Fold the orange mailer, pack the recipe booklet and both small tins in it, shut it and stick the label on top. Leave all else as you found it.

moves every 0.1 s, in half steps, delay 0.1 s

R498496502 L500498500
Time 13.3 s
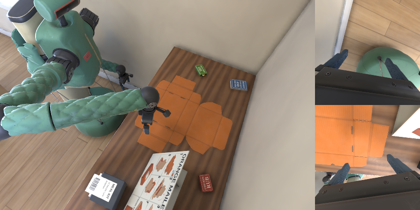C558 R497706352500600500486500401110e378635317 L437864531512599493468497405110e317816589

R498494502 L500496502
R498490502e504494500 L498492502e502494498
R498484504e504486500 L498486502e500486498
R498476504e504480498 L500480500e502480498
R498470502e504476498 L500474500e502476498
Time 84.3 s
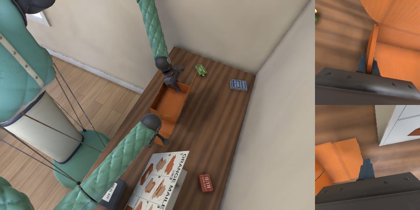C558 R500730335500600500458500409000e416674242 L544733424552582476459500409010e472607523

L504502498
L506500499
hold
hold
hold
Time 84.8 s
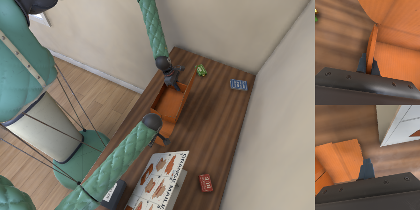C558 R501730335500600500458500409000e416674241 L544733424552582476458500409010e472606523

hold
R496520500500482500500
R496540500500466500500
R496538498500474500500
R498520500
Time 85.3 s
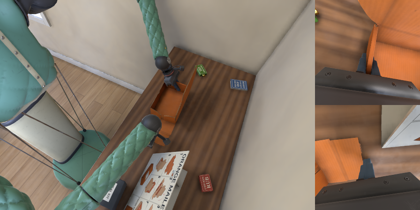C558 R500734335500600500470500405000e416673241 L544732424553581475458500409010e472606523

R499508506 L504504500
R503502512
R503502512
R501502508
R500498504
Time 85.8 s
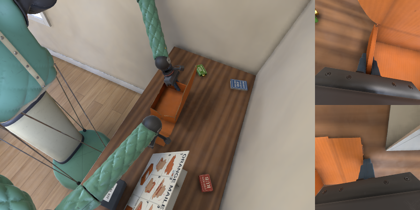C558 R501737336500600500474500404000e417674242 L544732424553581475458500409010e472606523

R500494504500500498500
R500490504499500488500
R498486504499500476500
R498484504500502466500e478502479
R500482504505508462500e469508476
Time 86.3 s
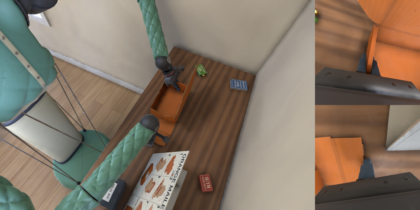C558 R501735336508600498473500404000e415674241 L544732424553581475458500409010e471606524

R499480506518516472500e458518481
R499478508528522481500e451526486
R501474508532520488500
R501474510531512490500
R501474510529506489500
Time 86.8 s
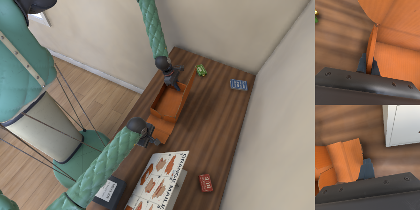C558 R501731338531595511462523411000e403679235 L544732424553581475458500409010e471606524

R501472510527502489500
R503472512527498491500
R504470515525498491500
R506470515525498491500
R506470517523498491500e488504497
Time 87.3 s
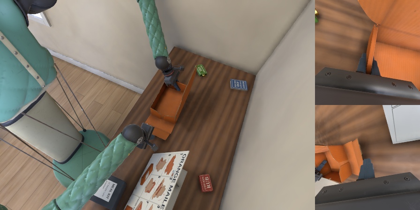C558 R502723341539586534463548420000e393682232 L544732424553581475458500409010e471606524

R508470521521498492500e498502500
R509470523517498494500
R511470526513498494500
R513472528509496495500
R515474530504496497500
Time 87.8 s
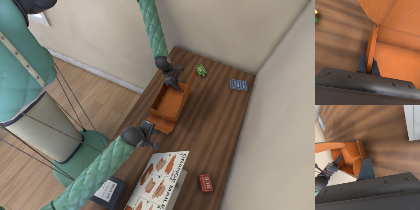C558 R505716346543576549468563429000e392683232 L544732424553581475458500409010e471606524

R518476532502496496500
R520480535498496496500
R520484537496496498500
R511490524
hold
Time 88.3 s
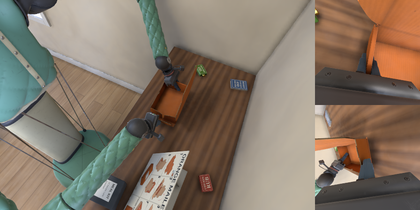C558 R511710355543574551473565429000e399683237 L544732424553581475458500409010e471606523

hold
R505502509498500498519
R512504520494498497538e530494520
R513508524
R511510522498500500536
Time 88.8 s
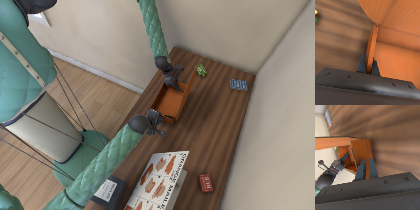C558 R512711359543575550474563427021e402683240 L544732424553581475458500409010e471606524

R508514519500500500500
R508514519
R515512530506500499500
R523506541513498495500
R525512543511498495500
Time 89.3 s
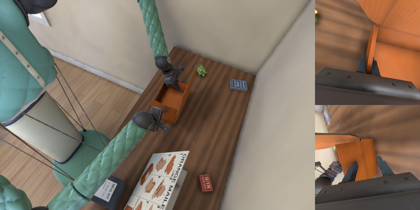C558 R516715365543574551475564428057e405685246 L544732424553581475458500409010e472606523

R525518543506500497505e525506541
R518528534496502500500
R511532526487502505500
R504530515477504509494
R499522506469504510486
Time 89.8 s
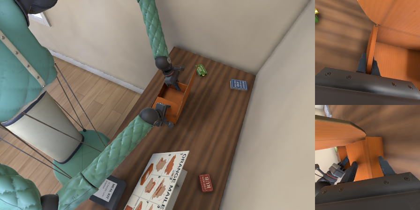C558 R522721375544573552475566429062e410687256 L545732424553581476459500409010e472606523

R496518500464504512500
R494518499466504514490
R494520497466506514500
R494518497466506514490e553472541
R493518495466504514486
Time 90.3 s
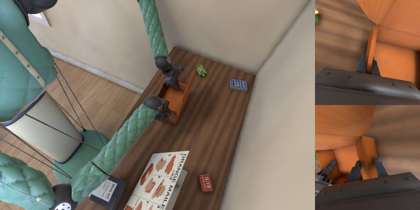C558 R522726375536590525466537414039e422682264 L545732424553581476459500409010e472606523

R494518497466504512490
R496512498458508501504
R494510497449508490497
R495508495458506481500e535476541
R495502495473502473486e520486519
